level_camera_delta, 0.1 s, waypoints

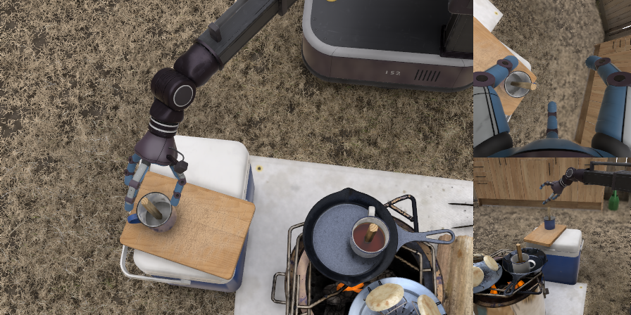R -321 1290 358, -34 60 -72, -91 -40 10, 116, tips 0 -66 146, 57 33 147, -57 33 147. Camera 1896, -9 94 32, 100 9 0

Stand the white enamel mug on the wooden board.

R586503496500500500501t500500500i500500500m500500500
